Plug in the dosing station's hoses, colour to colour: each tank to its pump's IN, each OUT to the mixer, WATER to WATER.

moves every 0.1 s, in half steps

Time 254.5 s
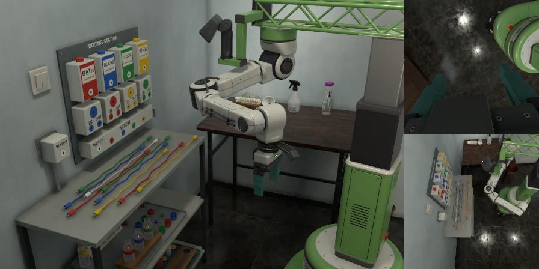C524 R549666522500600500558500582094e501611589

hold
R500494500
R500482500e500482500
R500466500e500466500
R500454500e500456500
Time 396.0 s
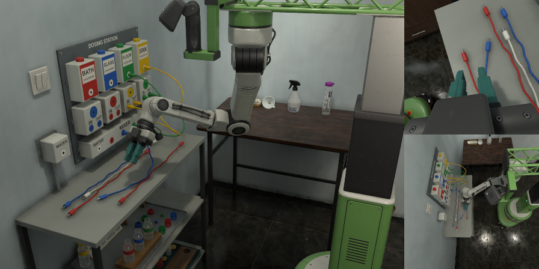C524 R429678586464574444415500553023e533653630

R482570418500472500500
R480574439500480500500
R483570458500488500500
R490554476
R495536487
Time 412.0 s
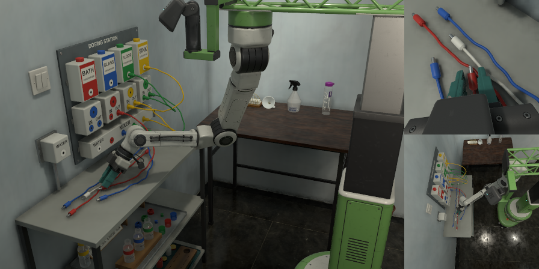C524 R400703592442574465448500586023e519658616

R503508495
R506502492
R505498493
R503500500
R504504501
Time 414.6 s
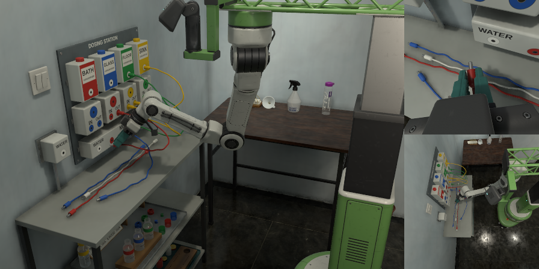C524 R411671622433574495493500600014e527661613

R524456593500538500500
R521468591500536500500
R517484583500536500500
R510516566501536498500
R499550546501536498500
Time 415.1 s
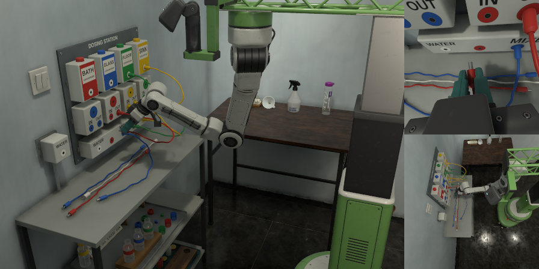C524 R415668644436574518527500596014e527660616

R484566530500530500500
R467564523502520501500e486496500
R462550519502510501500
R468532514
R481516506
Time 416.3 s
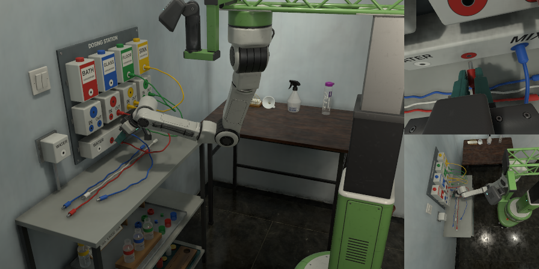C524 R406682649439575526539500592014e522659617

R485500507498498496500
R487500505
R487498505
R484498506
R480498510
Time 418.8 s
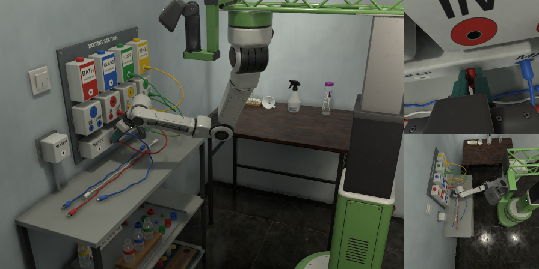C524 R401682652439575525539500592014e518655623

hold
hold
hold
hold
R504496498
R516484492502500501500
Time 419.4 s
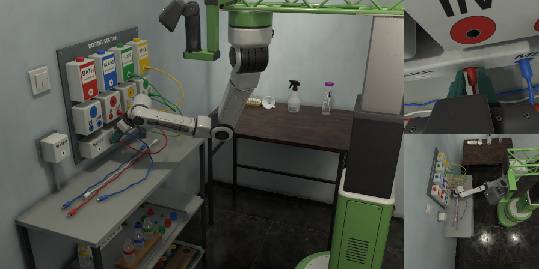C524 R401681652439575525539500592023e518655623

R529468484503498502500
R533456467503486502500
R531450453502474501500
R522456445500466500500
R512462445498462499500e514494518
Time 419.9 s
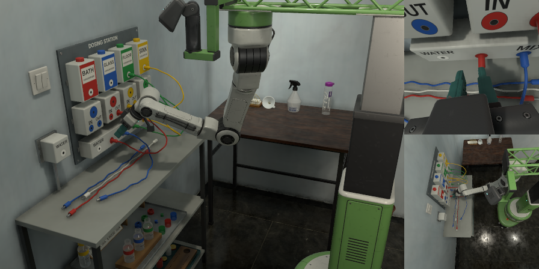C524 R409671642435574516523499597023e524659619

R507470441498460499500e511490523
R508476437500460500500e509492519
R506486426500460500500
R506494419498460499500
R507506407498460499500
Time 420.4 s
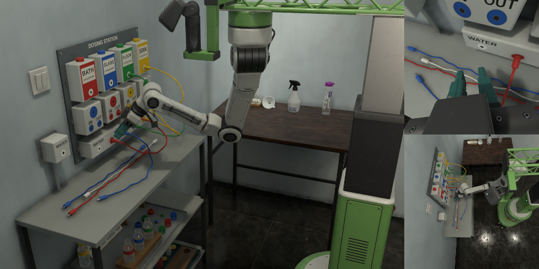C524 R410665624434574492487499599023e526657622

R507518397500460500500
R506528391500462500500e503508482
R503536389498464499500e499506484
R501544392500464500500e493506485
R497550394500464500500
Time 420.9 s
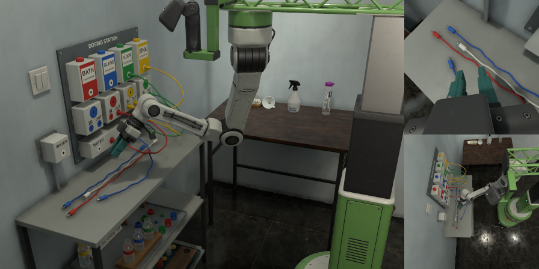C524 R411674596441575469454500589023e526659618

R488562406500468500500
R481574420498472499500
R478580445500482500500
R480574466500490500500
R485558480
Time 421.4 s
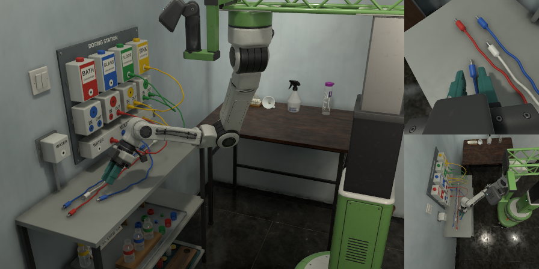C524 R407693577449575457436500577023e521660615

R490538490
R495518497
hold
hold
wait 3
R502500501
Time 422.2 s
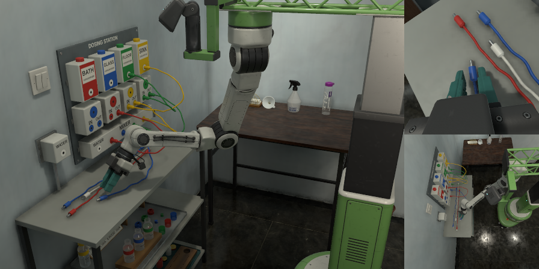C524 R406698576449575457436500577023e520660614

hold
hold
hold
R493516495499498502500
R489532492
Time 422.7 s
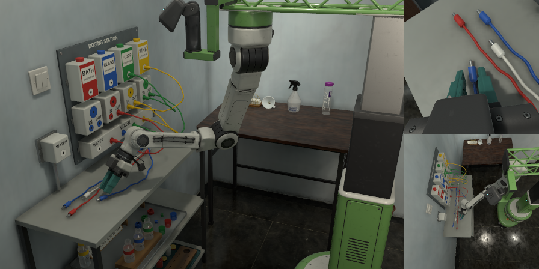C524 R405700575449574457435500576023e520660613

R490534493
R495524494
R497516498
R498508499
R498502499
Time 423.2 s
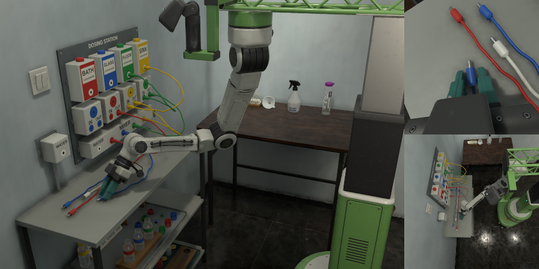C524 R403705574449574456435500576023e518660612

hold
hold
R502498501500502500477
hold
R500500500500500500500
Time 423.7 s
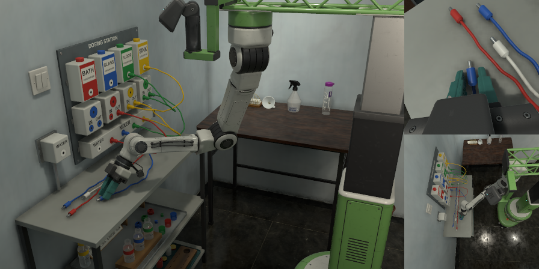C524 R403705574449574457436500577022e518660612

hold
hold
hold
R500496500
R502476501e500496510
R502450504500502500500e501494513
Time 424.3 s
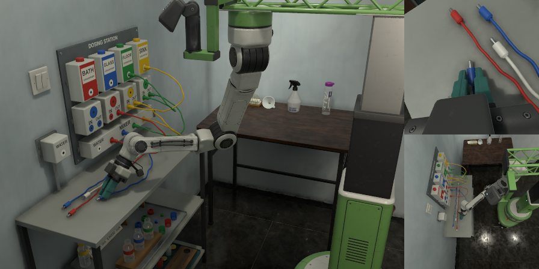C524 R403703574449574457435500576014e518660613

R505424513500510500500e507498507
R507406525500518500500
R512398538500526500500
R516398546500532500500
R517398552500536500500
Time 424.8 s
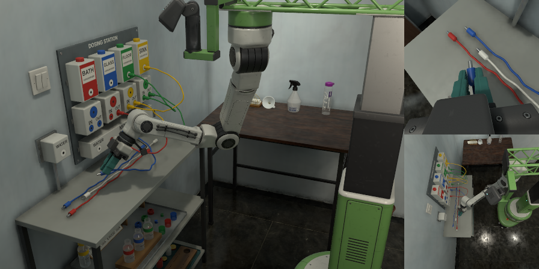C524 R406679582441574467451500587014e521660613

R516398553500538500500e498498506
R516400553500538500500e487490518
R515402558500536500500
R511406567500536500500
R510412576500538500500
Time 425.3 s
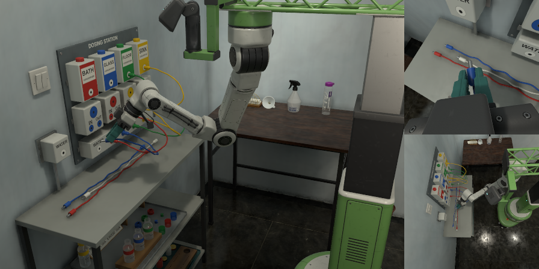C524 R410653597434574488483500599014e518658617

R505424587500540500500
R500438596500538500500e474468547
R495456604500538500500e480470545
R491478602500538500500e488478531
R488520580500538500500e500498500
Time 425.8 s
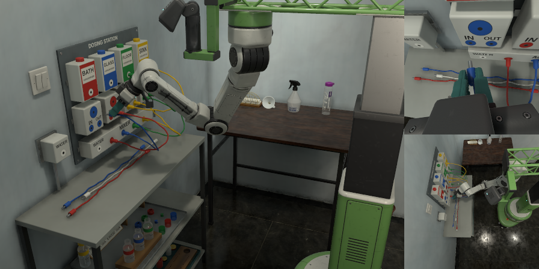C524 R410639623434574512519501598014e512651628

R483554554502536501500e506516477
R473570535502528501500e501516474
R461566524501516498500
R463546518500508500500
R472526512
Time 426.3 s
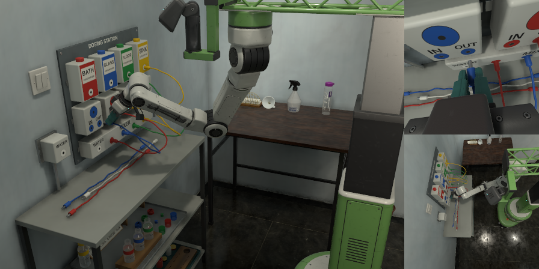C524 R402654633438574526539500592014e511653624

R485512504
R494504501
hold
hold
hold
hold
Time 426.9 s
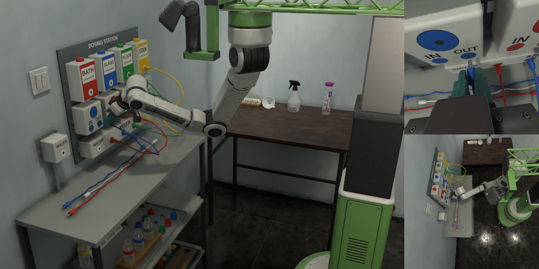C524 R400655634438574526539501592014e511652624

R494500501501500498500
R489500502
R488500504
R489500505
R485498507
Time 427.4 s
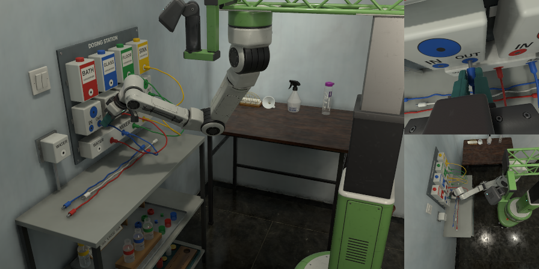C524 R397655635439574526539500592014e508651625

R483498507
R479498509
R477498511502500504500
R475498511
R468498514504498508500
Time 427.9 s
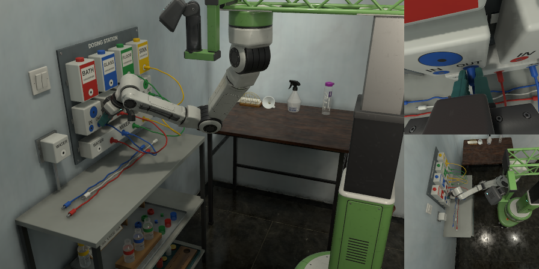C524 R394655636440575527540499592014e506649627

R468498514503498510500
R471496514
hold
R472496512
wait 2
R479498509
R488498506503500507500
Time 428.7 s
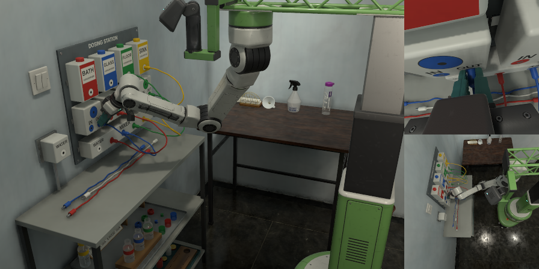C524 R394655636439575526539500592014e505648627

R496498502502500504500e508502503
R504498498
R505498496500500503500
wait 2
R500498500 B500500500
hold
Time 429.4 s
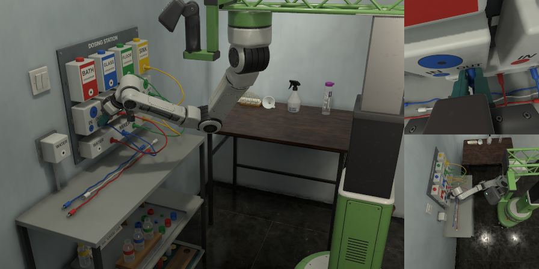C524 R394655636438574527539500592014e506649627

hold
hold
R500498500500500500510
R501498498500500500509
hold
hold
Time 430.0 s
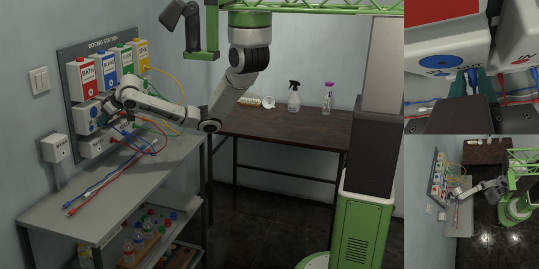C524 R394655636439574527539500592024e506649627

R502500501
R516488494
R533472484500498500500
R551458470500490500500
R562448458498482499500
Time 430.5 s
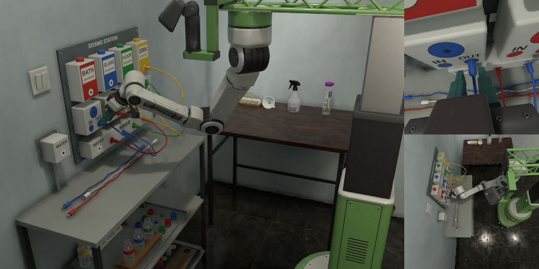C524 R399651634438574526538500592023e509651626

R564448448498474499500e529510501
R562454441500466500500e529508504
R549464434500462500500
R535474430500462500500
R517488424501460498500
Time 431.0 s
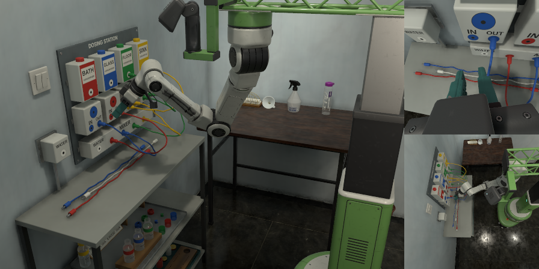C524 R414639619433574508511500599023e515653626

R502498421500460497500
R487508415498462499500
R477516412500462500500e482494502
R470524415500462500500e480490503
R466528420500462500500e478490504
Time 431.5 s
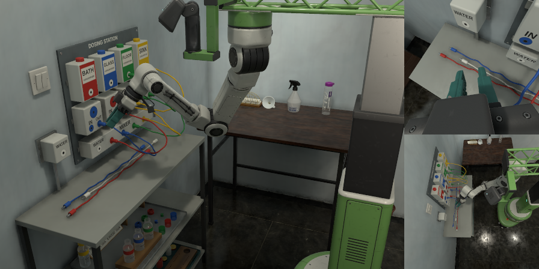C524 R411642594436575482472500596023e511652626

R467536430497462500500e480492500
R469544444497462500500e485492504
R469554461499462502500
R467562474500462500500
R469572488500462500500
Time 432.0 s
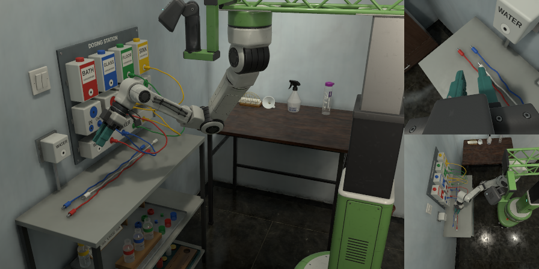C524 R402655581447575460441500581023e506649627

R470578501500464500500
R470584508500464500500
R469586512499462502500
R470590511499464502500
R471594509500466500500
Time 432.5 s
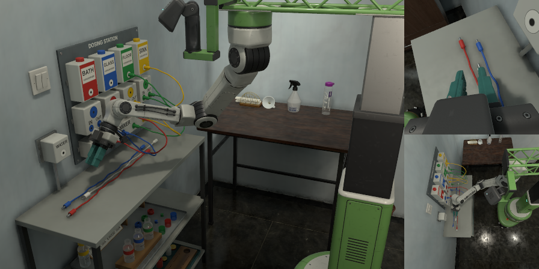C524 R393678582463574444417501556023e499644630

R476590500500474500500e453476494
R481580496502484501500
R489562492502492501500
R494542491
R498522496
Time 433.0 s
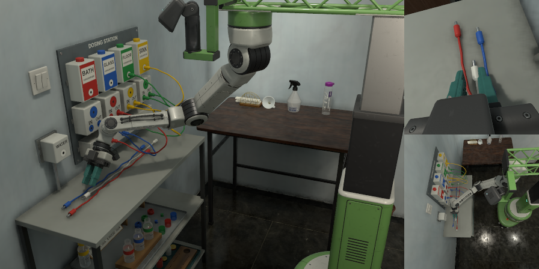C524 R389696581471574439410500543023e490641626

R498508499
hold
hold
R493516495500500500496
R489532492500502500500
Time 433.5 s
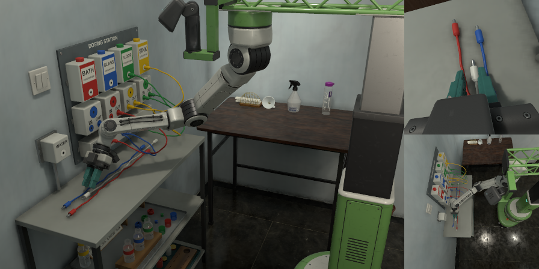C524 R388699580471574440410500543023e490641625

R490534490
R495524494
R498514496
R500506497
R500502500
